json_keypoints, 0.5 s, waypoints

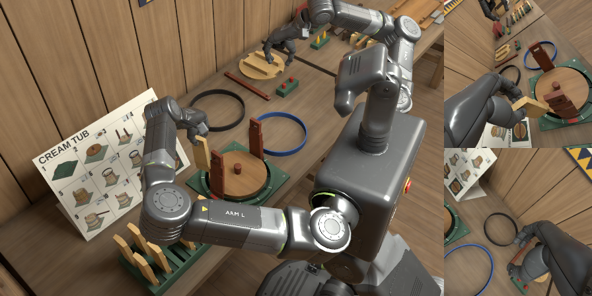R 401 -331 302, 0 0 -100, 99 16 0, 40, tips 15 20 124, 24 74 126, 6 74 125, -10 40 66, -22 39 59. L 473 38 235, 0 -3 -100, -3 100 -3, 10, tips 16 -34 124, 23 -59 125, 6 -58 125, -10 -42 56, -22 -41 51. Base. Camera -66 707 1146, 38 -55 -74, -85 -53 -4
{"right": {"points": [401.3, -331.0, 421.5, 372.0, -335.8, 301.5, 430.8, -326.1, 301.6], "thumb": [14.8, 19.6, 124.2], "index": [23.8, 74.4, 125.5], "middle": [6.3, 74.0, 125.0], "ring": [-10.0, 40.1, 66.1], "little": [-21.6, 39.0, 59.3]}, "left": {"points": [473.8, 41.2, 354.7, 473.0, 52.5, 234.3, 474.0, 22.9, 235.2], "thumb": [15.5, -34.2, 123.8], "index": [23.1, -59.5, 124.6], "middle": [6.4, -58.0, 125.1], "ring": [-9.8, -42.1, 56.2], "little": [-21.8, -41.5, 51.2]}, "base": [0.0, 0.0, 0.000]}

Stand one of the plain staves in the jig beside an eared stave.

{"right": {"points": [400.7, -331.2, 421.8, 371.5, -336.0, 301.7, 430.3, -326.2, 301.8], "thumb": [14.8, 19.0, 124.2], "ring": [-10.1, 40.0, 66.2], "little": [-21.1, 39.0, 59.0]}, "left": {"points": [437.4, -99.1, 331.6, 436.4, -94.4, 211.3, 442.2, -113.5, 212.1], "thumb": [16.4, -49.4, 118.7], "index": [22.4, -53.8, 122.7], "middle": [5.8, -49.7, 121.1], "ring": [-10.8, -42.7, 55.6], "little": [-21.4, -41.5, 51.2]}, "base": [-0.2, -0.1, 0.000]}
